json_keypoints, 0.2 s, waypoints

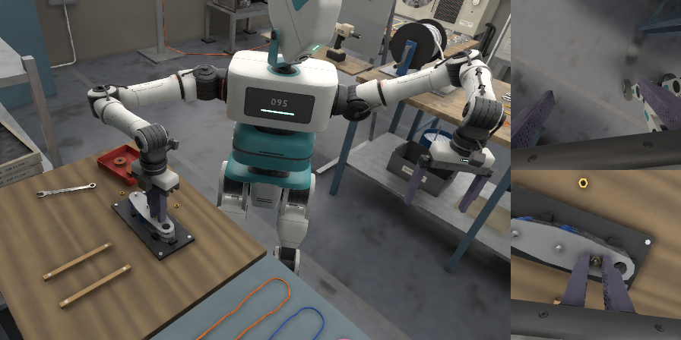R 420 -294 71, 1 0 -100, 47 88 0, 19. L 398 429 242, 0 0 -100, 0 -100 0, 128. Base. Camera 1155 -7 845, -79 -3 -61, -11 99 9
{"right": {"points": [419.0, -293.9, 190.8, 410.6, -311.2, 70.7, 428.9, -276.8, 70.8]}, "left": {"points": [398.3, 428.6, 361.6, 398.4, 354.6, 241.6, 398.3, 502.6, 241.6]}, "base": [0.0, 0.0, 0.000]}

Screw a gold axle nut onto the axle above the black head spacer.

{"right": {"points": [419.0, -294.2, 190.8, 419.3, -304.0, 70.7, 420.2, -284.0, 70.8]}, "left": {"points": [398.4, 428.7, 361.6, 398.6, 354.7, 241.6, 398.4, 502.7, 241.6]}, "base": [0.1, 0.1, 0.000]}
